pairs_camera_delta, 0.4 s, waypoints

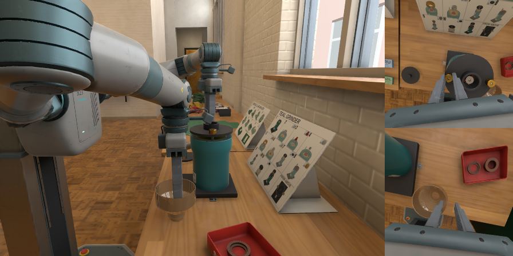R -40 167 630, 1 97 24, 6 24 -97, 35. L 69 -28 917, 2 97 24, 28 23 -93, 22. Base. Camera 449, -2 -97 -24

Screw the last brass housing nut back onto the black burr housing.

R: position x=+0 y=+0 z=+0 rotation rx=-0.1 ry=+0.0 rz=+0.0 | L: position x=-1 y=+1 z=+1 rotation rx=+1.0 ry=+60.5 rz=+15.2 grip=-8 | base forward=+0 left=+0 turn_left=+0.0
